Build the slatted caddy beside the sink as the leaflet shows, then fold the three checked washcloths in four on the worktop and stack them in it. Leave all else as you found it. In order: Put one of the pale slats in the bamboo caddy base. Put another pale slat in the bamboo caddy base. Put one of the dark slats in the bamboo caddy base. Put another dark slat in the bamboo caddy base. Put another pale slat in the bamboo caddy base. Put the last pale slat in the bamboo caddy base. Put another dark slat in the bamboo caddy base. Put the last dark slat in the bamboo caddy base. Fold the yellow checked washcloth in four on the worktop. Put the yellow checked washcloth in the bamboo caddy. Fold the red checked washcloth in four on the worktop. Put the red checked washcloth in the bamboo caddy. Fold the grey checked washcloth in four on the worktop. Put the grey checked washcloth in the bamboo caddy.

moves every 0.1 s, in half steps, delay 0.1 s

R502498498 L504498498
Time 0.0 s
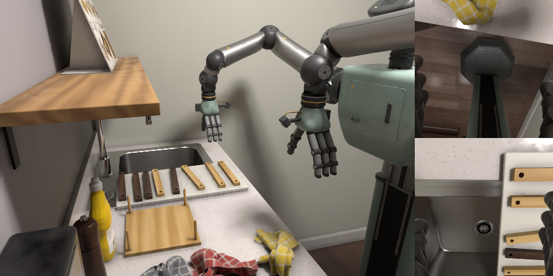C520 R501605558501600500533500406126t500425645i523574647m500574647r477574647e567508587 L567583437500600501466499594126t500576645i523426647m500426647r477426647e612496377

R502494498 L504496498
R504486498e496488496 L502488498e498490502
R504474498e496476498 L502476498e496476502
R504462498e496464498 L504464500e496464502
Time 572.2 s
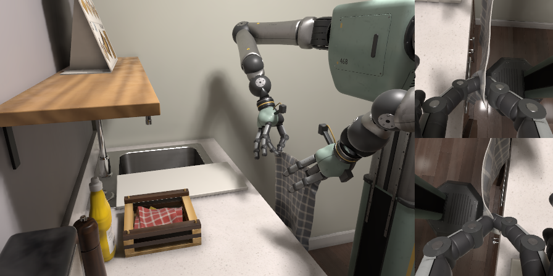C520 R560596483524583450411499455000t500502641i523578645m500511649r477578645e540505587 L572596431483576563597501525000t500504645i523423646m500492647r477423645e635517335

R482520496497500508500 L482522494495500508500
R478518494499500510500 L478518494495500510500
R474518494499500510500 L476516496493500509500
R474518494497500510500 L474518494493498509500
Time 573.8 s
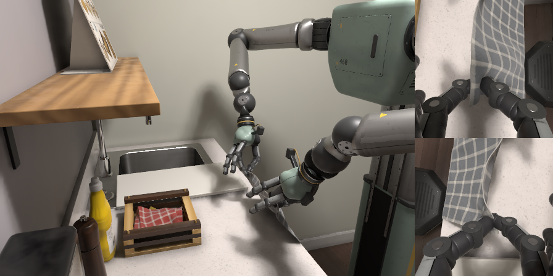C520 R533612476503585448412478458000t500502641i523578645m500511649r477578645e534512579 L545611425468581549594523524000t500504645i523423646m500492647r477423645e618526340

R466510493 L467510491496500504500
R468510493501502506500e489498483 L469508491496500504500
R467508491501502506500e488496479 L468508493496498504500
R467506491 L466508493496498504500
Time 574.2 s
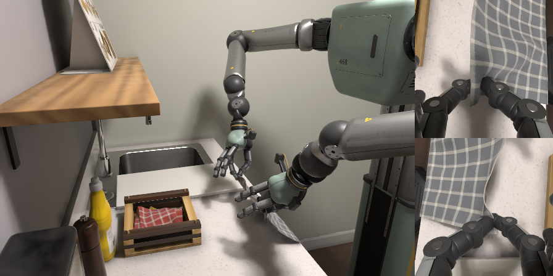C520 R526614474498585448412474460000t500502641i523578645m500511649r477578645e532512575 L538613423466582546594525524000t500504645i523423646m500492647r477423645e614527341

R466506493500500504500 L467506491496500504500
R466504493499500506500 L467504491496500504500
R466504493 L466504493496498504500e473498510
R469504491500502504500 L466504493
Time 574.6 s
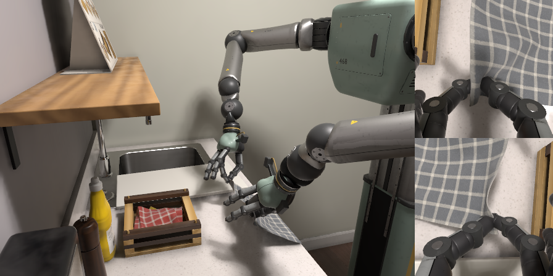C520 R518616472496585448413471460000t500502641i523578645m500511649r477578645e531513573 L531615421464582544593528524000t500504645i523423646m500492647r477423645e610528343

R467504491 L466504493498500504500
R467504491500500504500 L467504491496500504500
R467504491500500504500e492500481 L467504491496498504500
R466504493500500504500e492498481 L465504491
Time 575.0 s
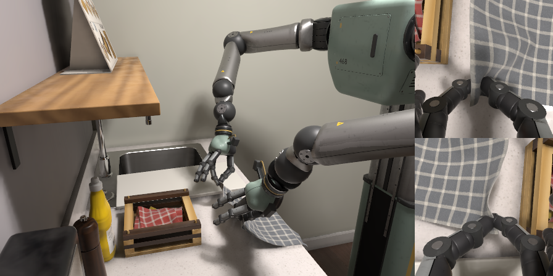C520 R511617470494585448413470460000t500502641i523578645m500511649r477578645e530514570 L523617419462583542592530524000t500504645i523423646m500492647r477423645e605528345

R464504493500500504500e492502479 L466504493498500504500
R467504491500500504500e492502479 L466504493496500504500
R471504491500502504500 L470504493
R474502494500502504500 L474502494498498502500
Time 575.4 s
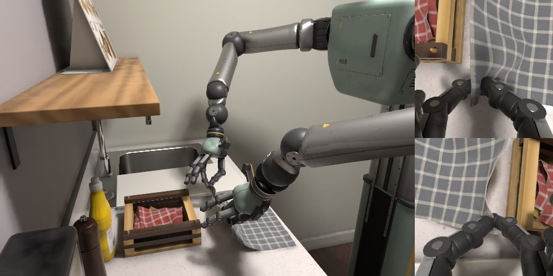C520 R502619468492585448414467460000t500502641i523578645m500511649r477578645e528514565 L514618417460583539592533523000t500504645i523423646m500492647r477423645e600530348

R480500496 L480502494498498502500
R486500499 L486502497498500502500
R492500499500500502500 L492500499498500502500
hold
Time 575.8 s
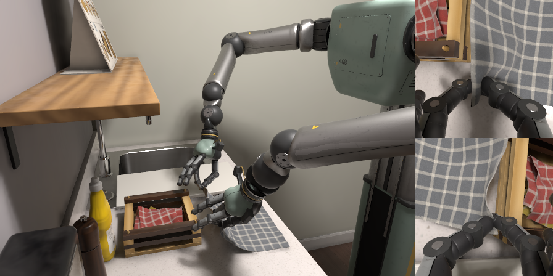C520 R498619467490585448414466461000t500502641i523578645m500511649r477578645e528514564 L510619416460583538591534524000t500504645i523423646m500492647r477423645e598530349

hold
hold
hold
L502498500
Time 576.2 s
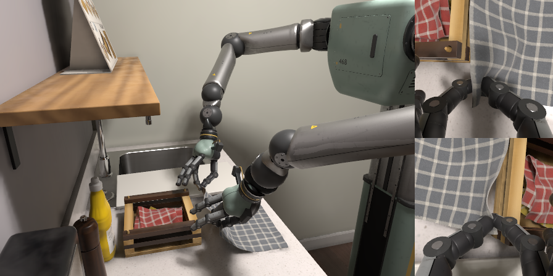C520 R497619467490585448415465461000t500502641i523578645m500511649r477578645e528515563 L510619415459583538591534523000t500504645i523423646m500492647r477423645e598530349

hold
hold
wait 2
R502498500
hold
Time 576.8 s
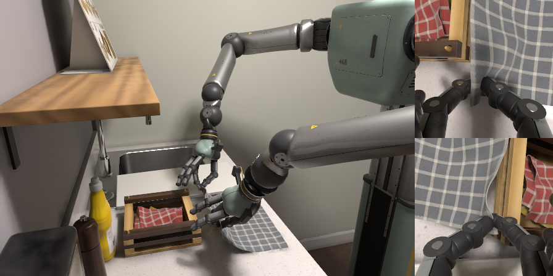C520 R497619467490585448415466461000t500502641i523578645m500511649r477578645e528515563 L510619415459583538591534523000t500504645i523423646m500492647r477423645e598530349

hold
Lt500473482
hold
hold
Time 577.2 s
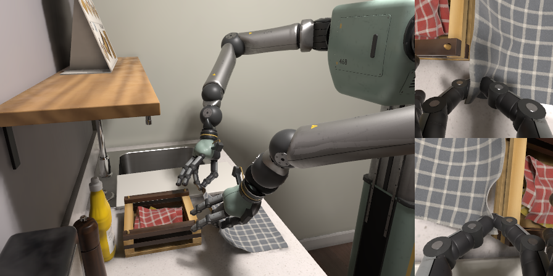C520 R498619467490585448415465461000t500502641i523578645m500511649r477578645e528515563 L510619416459583538591534523000t500503645i523423646m500491648r477422645e597530349

hold
hold
hold
hold
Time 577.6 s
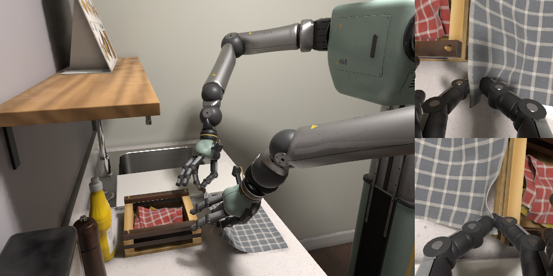C520 R497619467490585448415466461000t500502641i523578645m500511649r477578645e528515563 L509619415459583537591534524000t500503644i523423646m500491648r477422645e598530349

hold
hold
hold
hold
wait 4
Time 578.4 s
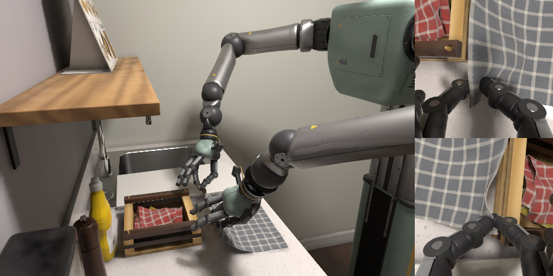C520 R497619467490585448415466461000t500502641i523578645m500511649r477578645e527515563 L510619415459583538591534524000t500503644i523423646m500491648r477422645e598530349

hold
hold
hold
hold
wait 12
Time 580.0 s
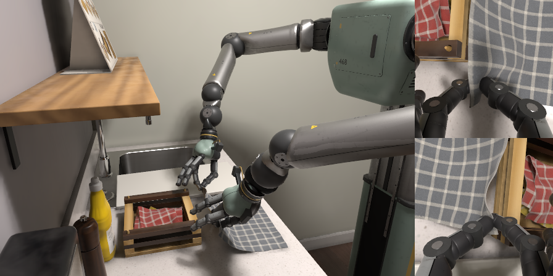C520 R497619467490585448415466461000t500502641i523578645m500511649r477578645e527515563 L510619415459583538591534524000t500503644i523423646m500491648r477422645e598530349

hold
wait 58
R506498501 L504498500
R508498503 L508496501
R514496503498500502500 L512494501500502502500
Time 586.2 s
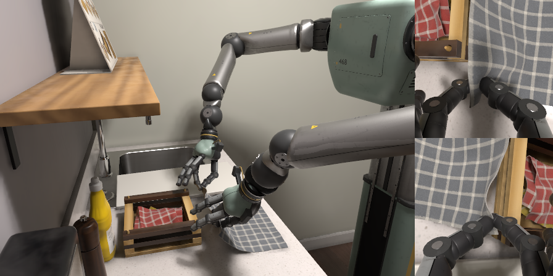C520 R498619467490585448415466461000t500502641i523578645m500511649r477578645e528515563 L510619415459583538591534524000t500503644i523423646m500491648r477422645e598530349

R518494504498502502500 L516494503498504502500
R524494504498502502500 L520494504498504502500
R526492502498502502500 L522492504
R528494504498502502500 L522492502500504502500
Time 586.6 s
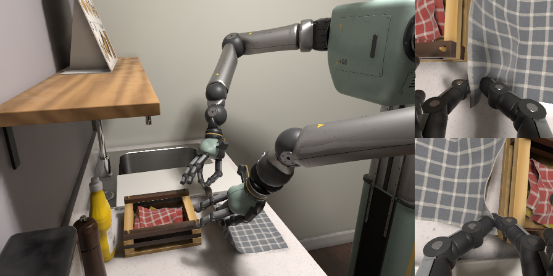C520 R502618468488584447415464462000t500502641i523578645m500511649r477578645e528515566 L513618416459583538591536521000t500503644i523423646m500491648r477422645e600530348

R528494504498502502500 L522492502498504504500
R530496505498502504500 L526494504498502504500e511492493
R530496505498502504500 L528494504498502504500
R534496507498500504500 L530496505498502504500
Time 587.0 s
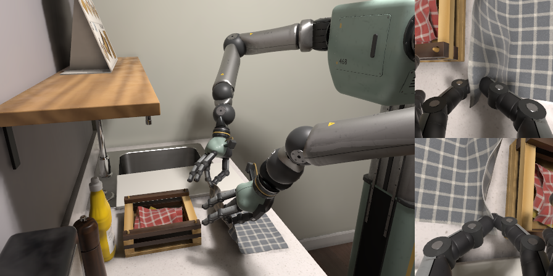C520 R507617468486583446415462464000t500502641i523578645m500511649r477578645e530515570 L518616416458583537591538519000t500503644i523423646m500491648r477422645e603528346

R534496505497500506500e503500506 L530498505500500504500
R534498507499500506500e503498508 L530498505500500504500
R532498505499502506500 L532498505497500506500
R534500507499502506500 L532500505497500506500
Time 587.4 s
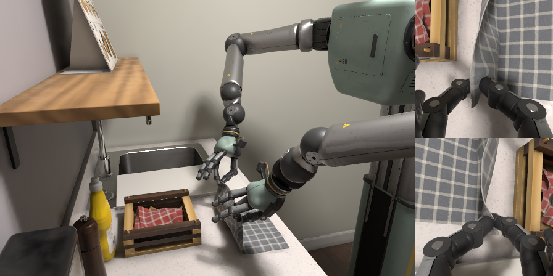C520 R514617469482582445416458465000t500502641i523578645m500511649r477578645e531516572 L524616417455582536589541518000t500503644i523423646m500491648r477422645e608528344

R534502507497500506500 L534502507497500506500
R534506507497500506500 L532504507497498506500
R534508507497500506500 L530506507497498508500
R532510505499500506500 L530510505497500508500
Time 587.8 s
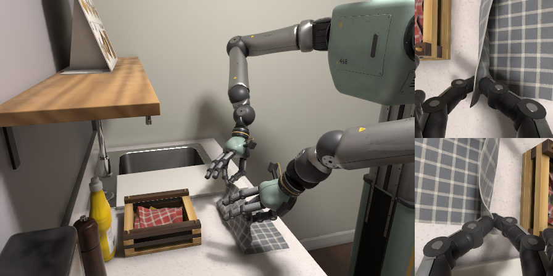C520 R521618471478580444418454466000t500502641i523578645m500511649r477578645e533518575 L530617418451580534587545518000t500503644i523423646m500490648r477422645e613529342

R532512505499502508500 L530512503497500508500
R532512505497502508500e506516505 L530512505499500506500
R532514507497500506500e508518505 L530512505499500506500
R528512506497500506500e515528513 L528512506497500508500
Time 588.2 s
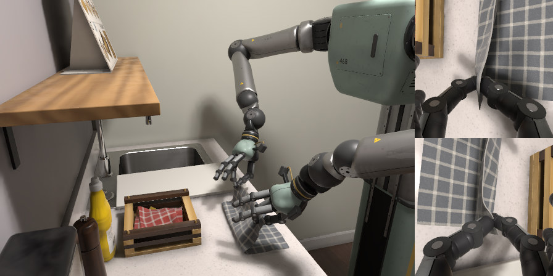C520 R527621471474578443420450467000t500502641i523578645m500511649r477578645e535522577 L536620419448578533585550517000t500502644i523423646m500490648r477422645e619531341

R528514506497500506500e521538516 L526514506
R526516506497500506500e517534510 L524516506499500506500
R522518506497500506500 L522516504499500506500
R522518506497500506500 L520516504499500506500
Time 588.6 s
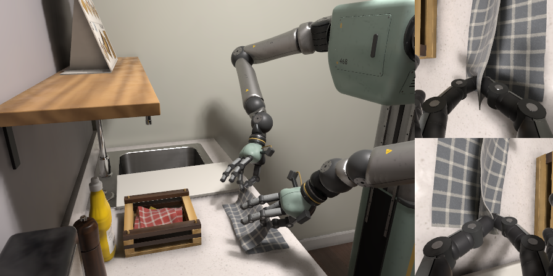C520 R532624472471576442422446467000t500502642i523578645m500511649r477578645e538528580 L541623420444577532583554516000t500502644i523423646m500490648r477422645e623533341

R520518506497500506500 L520518504499500506500
R518514504497500506500 L518516504
R518514504e514524505 L518514502498498504500
R516512503e515524507 L514512503
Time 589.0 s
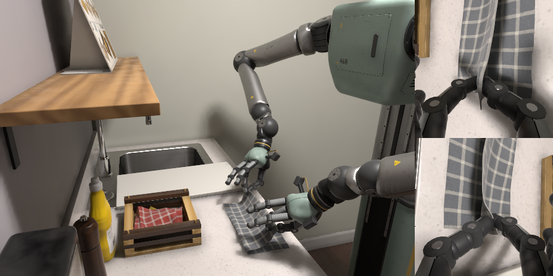C520 R536628473468574441424443468000t500502642i523578645m500511649r477578645e541533581 L545627420442575531581556516000t500502644i523423646m500490648r477422645e625535341

R512512505e514520505 L512510503500500502500
R510510503e508514501 L510510503
R510510501 L508510503
R508508501 L508510503
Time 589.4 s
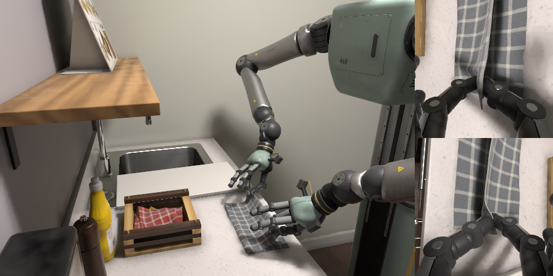C520 R539631474468574441425443468000t500502642i523578645m500511649r477578645e544538582 L547630421441574531580557516000t500502644i523423646m500490648r477422645e627537341

R508506503 L508506501
R506504503 L506504501
hold
R504502500 L504500502
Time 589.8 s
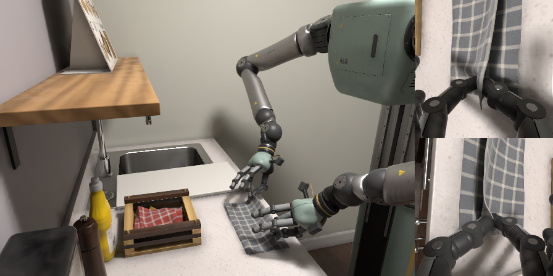C520 R540632474468574441424443468000t500502642i523578645m500511649r477578645e544539582 L548631421441574531580557516000t500502644i523423646m500490648r477422645e627538342

hold
hold
hold
R502498502
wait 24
Rm500454468
Rt500515490i500503499m500459473r500503499 Lt500480487i500496498m500538474r500497499
Rt500498498i500511495m500480487r500512494 Lt500498496i500487493m500518489r500488494
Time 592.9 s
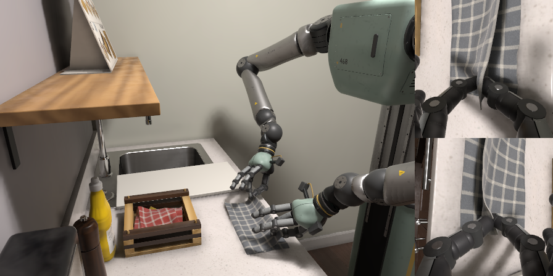C520 R540632474468574441425443468000t500502642i523578645m500511649r477578645e544539582 L548631421441574531580557516000t500502644i523423646m500490648r477422645e627538342

Rt500481503i500518490m500505496r500518489 Lt500517500i500481488m500494497r500482490
Rt500474503i500517489m500513497r500514491 Lt500522501i500486491m500486498r500486492
Rt500471504i500514489m500515498r500513491 Lt500524502i500487491m500484499r500488491
Rt500483502m500511500r500508494 Lt500514501i500492494m500489501
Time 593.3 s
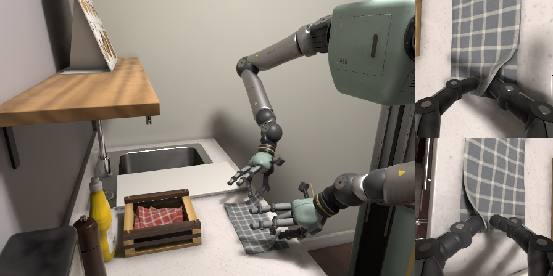C520 R540632474468574441425443468015t500484644i523596635m500518646r477594635e544539582 L548631421441574531580557516016t500517644i523405635m500483646r477405636e627538342

Rt500493501m500504501r500506495 Lt500506500i500494495r500494495
Rt500499500 Lt500501500r500496496
R504498500t500501500r500504496 L504500500t500499500i500496497
Rm500499500r500504496 Lr500499499
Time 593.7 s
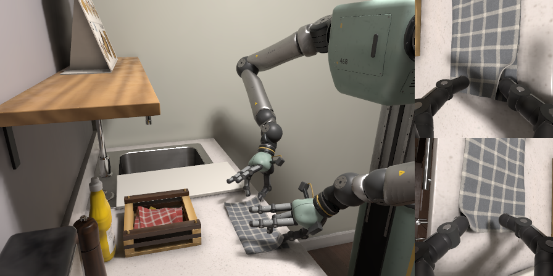C520 R540632474468574441425443468034t500473645i523602629m500525647r477599632e544539582 L548631421441574531580557516033t500526645i523400632m500476647r477399631e627538342

R506498503r500503497 L506498503i500498498
R506500503 L506498503r500497498
R506500503 L506498501m500501500r500497497
R506498503r500503498 L506498501r500498498
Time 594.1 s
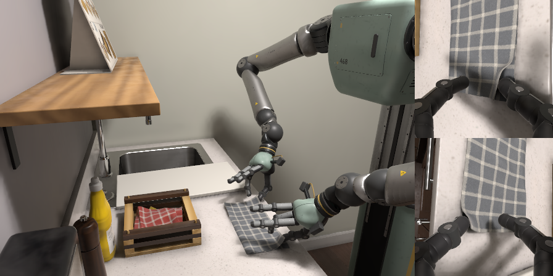C520 R541632474468574441425443468032t500474645i523602629m500524647r477599632e545539582 L549631421441574531580557516032t500526645i523398629m500476647r477399630e628538342

R508498503 L506498503
R508498503r500503497 L506498503
R508498503 L508498501
R508498503 L508498501e498494498
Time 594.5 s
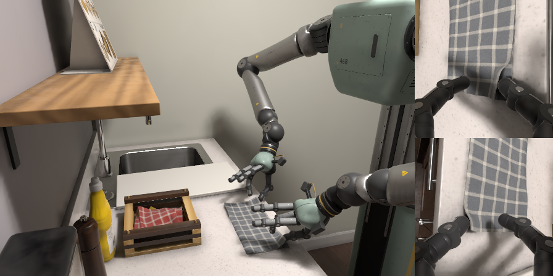C520 R542632475468574441425443468032t500474645i523602629m500524647r477602630e545539582 L550631421441574531580557516031t500526645i523398629m500476646r477397629e628538342

R508496505 L508496501e498494498
R507496507 L508494499e502494496
R507494509 L510492495
R507490511 L511490493
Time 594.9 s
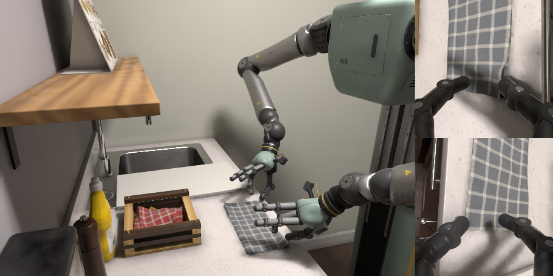C520 R543632475468574441425443468032t500474645i523602629m500524647r477602629e546539583 L551630421441574531580557516031t500526645i523398629m500476646r477397629e628537341

R507488513 L511488493
R507488513 L510488495
R505484514500498498500 L511484493500500498500
R502478520500496496500 L511480489500500496500
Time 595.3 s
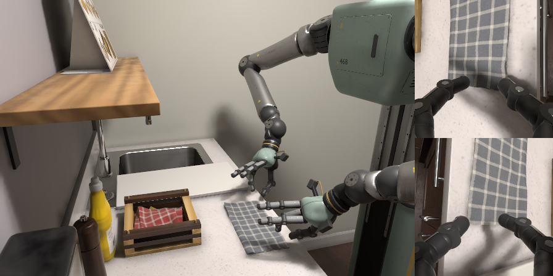C520 R544629478469574441425443468032t500474645i523602629m500524647r477602629e547538586 L553628419441575531581557516031t500526645i523398629m500476646r477397629e631535340

R498472526501494494500 L507476487501502494500
R491466531501492492500 L507470485501502490500
R489462535501490488500 L505466484501502488500
R489460537501490488500e511440533 L505466486501504488500
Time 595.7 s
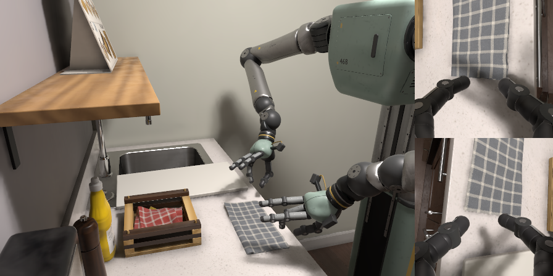C520 R542622485477576440423448463032t500474645i523602629m500524647r477602629e550527595 L555622415446578532584551516031t500526645i523398629m500476646r477397629e634528337

R484460541501488488500 L503468484499506490500
R476464544503488486500 L503470484499508488500
R464464549503486486500 L501472486497512488500
R455466552503486488500 L499474486495514488500
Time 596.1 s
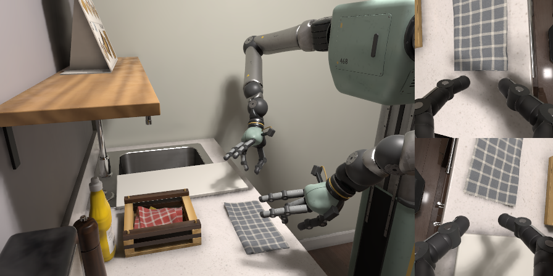C520 R538615493488579439422455457032t500474645i523602629m500524647r477602629e553518600 L555616412454582534588545511031t500526645i523398629m500476646r477397629e635523336

R449466556503486488500 L497474486495516488500
R449466556503486486500 L499476486495516488500
R451466554503486486500 L499476488495516488500
R455466550503486488500 L501478488497514488500
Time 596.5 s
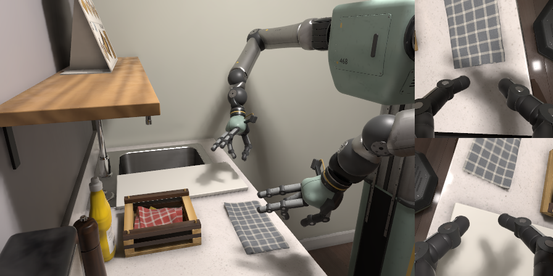C520 R528608504502580440423463448032t500474645i523602629m500524647r477602629e557511605 L555611409465587536593537499031t500526645i523398629m500476646r477397629e632520336

R464472541503490492500 L501482490497512490500
R475482528503492494500 L501486492497508494500
R487490515 L502490496498504496500
R495494506
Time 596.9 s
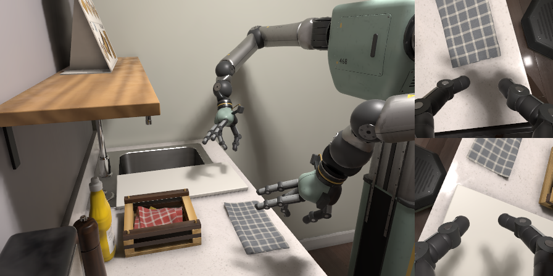C520 R521603512511581442425468442032t500474645i523602629m500524647r477602629e557508605 L555608407474589536595531491031t500526645i523398629m500476646r477397629e628518336

hold
hold
hold
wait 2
R502500498
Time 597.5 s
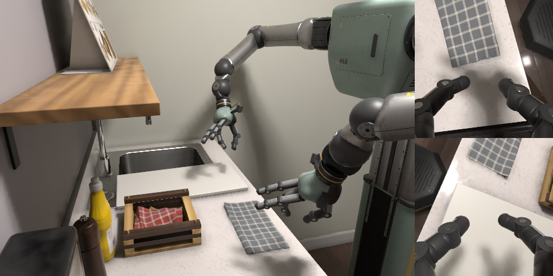C520 R520602513511581442425468442032t500474645i523602629m500524647r477602629e557508605 L555607407474590537595531491031t500526645i523398629m500476646r477397629e628517336

hold
hold
L502500500500502500500
L500500504498504500500
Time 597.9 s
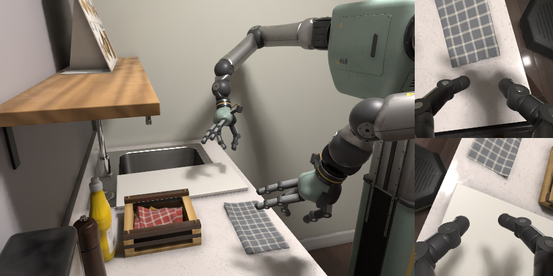C520 R520603512511581442425468442032t500474645i523602629m500524647r477602629e557508605 L555607407474589537595531491031t500526645i523398629m500476646r477397629e628517336

L497500508498506500500
L493502513496512500500
L490504517494518497500
L486506525492522497500e438502515
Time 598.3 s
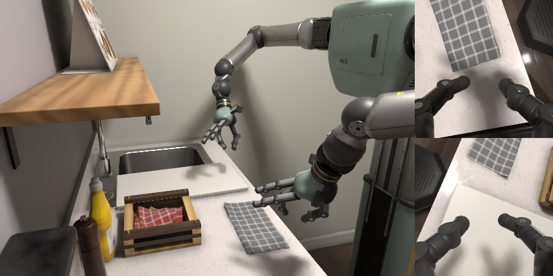C520 R520603512511581442425468442032t500474645i523602629m500524647r477602629e557508605 L554608410478590536594530483031t500526645i523398629m500476646r477397629e624518337

Re490494497 L486506527490524497500
L483506529488526497500
R502498500500500500500 L485506529488528497500
L485506529490526497500
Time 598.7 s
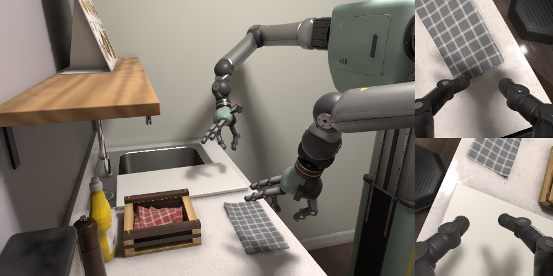C520 R520603513511581442425468442032t500474645i523602629m500524647r477602629e557507604 L550610416486593533590526464031t500526645i523398629m500476646r477397629e611519340

R504498500 L483506529490526497500
L485508529490526497500
L485508529490526497500
L483506529490526497500
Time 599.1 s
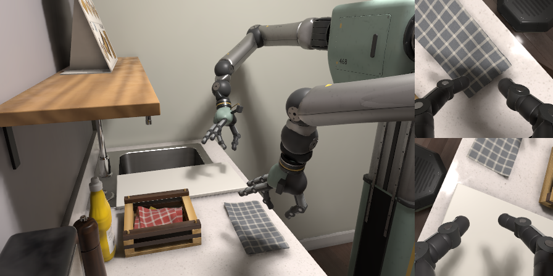C520 R520603513511581442425469442032t500474645i523602629m500524647r477602629e557507605 L547612422495596528581520445031t500526645i523398629m500476646r477397629e597520347

L483506529490526499500
L485510529490526499500
L488512527488526499500
L485514529490528501500
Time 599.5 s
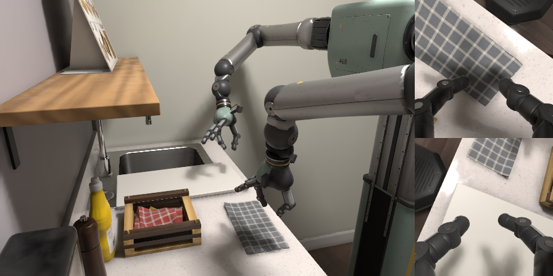C520 R520603513511581442425469442032t500474645i523602629m500524647r477602629e557507605 L543614428501598521569515429031t500526645i523398629m500476646r477397629e585520355

L485518529490526503500e451500550
L488520527490526503500e456498548
L488518527490526503500
L488520527490526503500
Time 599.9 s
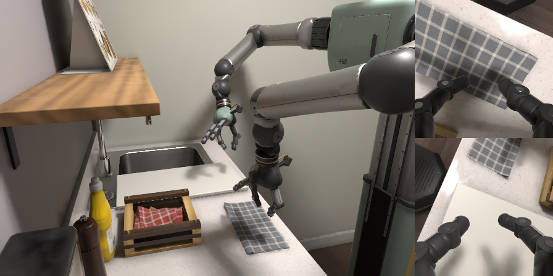C520 R520603513511581442425469442032t500474645i523602629m500524647r477602629e557507605 L539618435503599513553509416031t500526645i523398629m500476646r477397629e575520366

L488520527490526505500
L488520525492526505500
L488520525492526503500
L492522521492522503500
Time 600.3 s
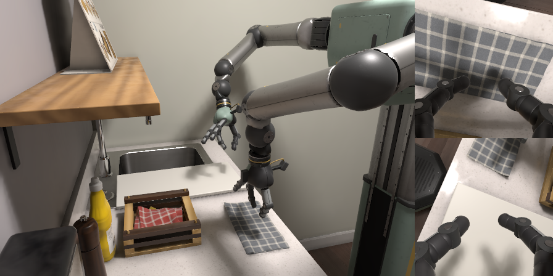C520 R520603513511581442425469442032t500474645i523602629m500524647r477602629e557507605 L536623441502600505535504407031t500526645i523398629m500476646r477397629e567521376

L494522518494518503500
L497522512498514504500
L499524506498510502500
L502522502498506502500
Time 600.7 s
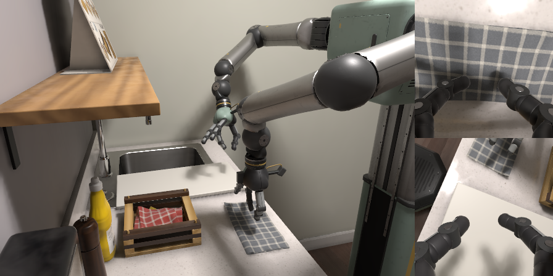C520 R520603513511581442425469442032t500474645i523602629m500524647r477602629e557507605 L534628444501600501523501403031t500526645i523398629m500476646r477397629e564524384

L500518500500504502500
L502512500
L502508500500502502500
hold
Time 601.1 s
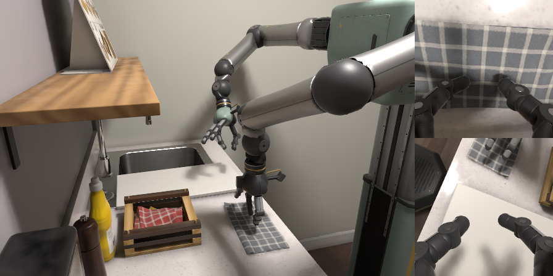C520 R520603513511581442425469442032t500474645i523602629m500524647r477602629e557507605 L534632445500600500520500402031t500526645i523398629m500476646r477397629e563526386

hold
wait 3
L502498496
hold
L504498496
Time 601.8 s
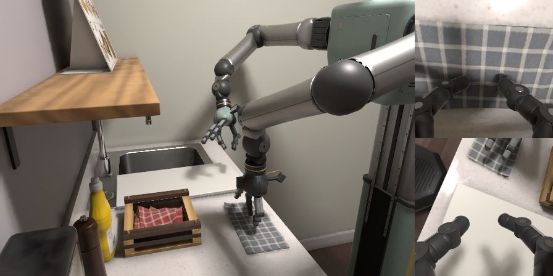C520 R520603513511581442425469442032t500474645i523602629m500524647r477602629e557507605 L534632444500600500520500402031t500526645i523398629m500476646r477397629e563526386

hold
hold
L502502500
L502504500
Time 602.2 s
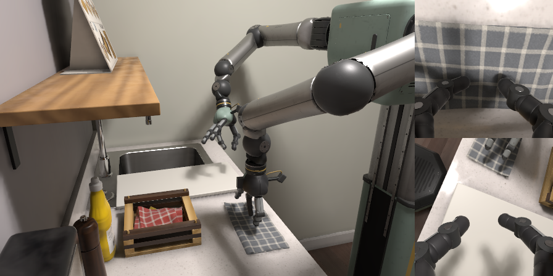C520 R520603513511581442425469442032t500474645i523602629m500524647r477602629e557507605 L534632444500600500520500402031t500526645i523398629m500476646r477397629e563526385

L502508500
L502508502
L502508502
L502508500
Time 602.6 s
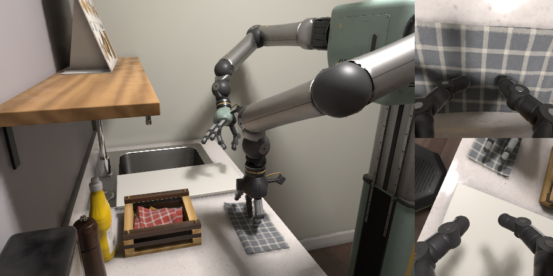C520 R520603513511581442425469442032t500474645i523602629m500524647r477602629e557507605 L534634445500600500520500402031t500526645i523398629m500476646r477397629e563527386

L502506498
L502504498
L502504500
L502504500
